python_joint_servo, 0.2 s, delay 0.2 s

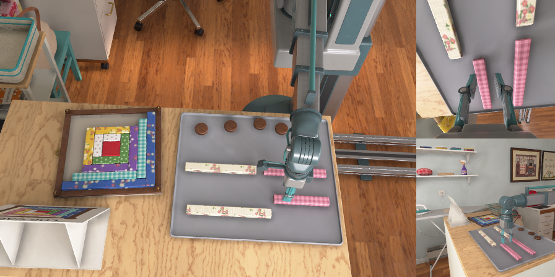R joints -84 89 112 113 0 -89 90, 124 680 53, 1 0 -100, -11 -99 0, 37. Torso joints 660. Camera 373 1256 1220, -1 -54 -84, -100 -3 3
arm.servo_j([-1.463, 1.557, 0.112, 0.113, -0.005, -1.560, 1.573])
arm.gripper.move(0.037)
torso.move(0.660)

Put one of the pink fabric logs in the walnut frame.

arm.servo_j([-1.532, 1.556, 0.116, 0.116, 0.002, -1.552, 1.540])
